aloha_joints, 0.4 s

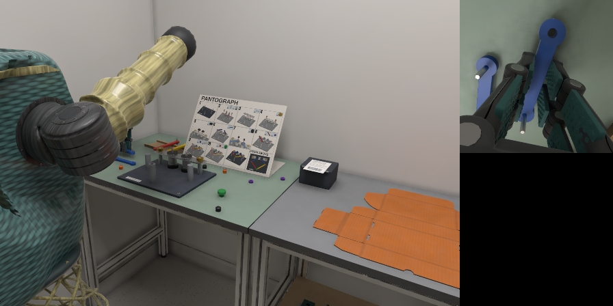R joints 111 -4 55 84 -61 -60 -9, 715 235 41, 0 -1 -100, 99 -15 0, 15. Torso joints 565. Base. Camera -446 -786 563, 86 37 -34, 41 -91 3
[1.946, -0.067, 0.962, 1.465, -1.062, -1.042, -0.151, 0.14, 0.565, 0.000, 0.000, 0.000]

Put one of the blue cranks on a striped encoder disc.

[2.092, 0.001, 0.886, 1.604, -0.946, -0.978, 0.400, 0.00, 0.565, 0.000, 0.000, 0.000]
